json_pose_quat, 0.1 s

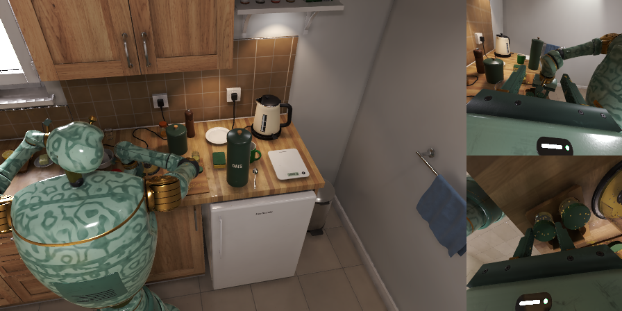R 422 -105 68, -3 -13 -99, 97 -25 1, 43. L 492 85 300, -17 -99 1, -99 17 1, 70. Base. Camera -711 -297 1215, 73 -16 -67, -20 -98 2
{"right": {"position": [0.422, -0.105, 0.068], "rotation": [0.045, 0.788, 0.612, -0.052], "gripper": 0.043}, "left": {"position": [0.492, 0.085, 0.300], "rotation": [0.546, 0.454, -0.535, 0.457], "gripper": 0.070}, "base": [0.000, 0.000, 0.000]}

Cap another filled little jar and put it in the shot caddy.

{"right": {"position": [0.422, -0.106, 0.064], "rotation": [0.040, 0.788, 0.612, -0.052], "gripper": 0.053}, "left": {"position": [0.493, 0.085, 0.300]}}
